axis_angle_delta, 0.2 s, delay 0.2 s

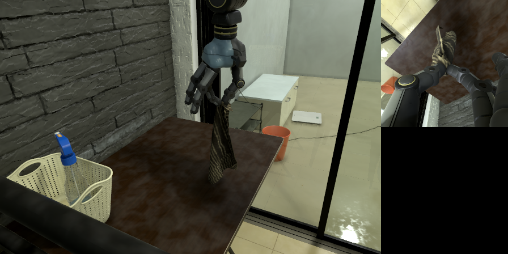R 934 -136 1025, 8 -8 -99, 70 72 0, 0, tips 0 -10 176, 30 95 176, 0 13 178, -30 95 176. Camera 632 565 1299, 46 -78 -43, -87 -49 -5

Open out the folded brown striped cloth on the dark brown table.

position: 0.4 0.1 6.6; rotation: 0.70 0.71 -0.04 1.5; thumb: 0.0 1.3 -0.6; index: 0.0 0.0 0.0; middle: 0.0 -2.0 -0.8; ring: 0.0 0.0 0.0
